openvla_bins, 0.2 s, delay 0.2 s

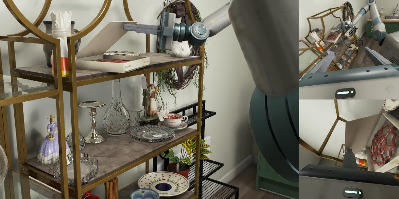R -80 -256 1182, -99 -7 -13, -10 97 22, 0. L 101 -237 630, 1 26 96, 100 6 -2, 128. Camera 541, 1 -97 -23

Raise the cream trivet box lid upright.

114 126 138 145 145 123 0 128 128 128 128 128 128 255
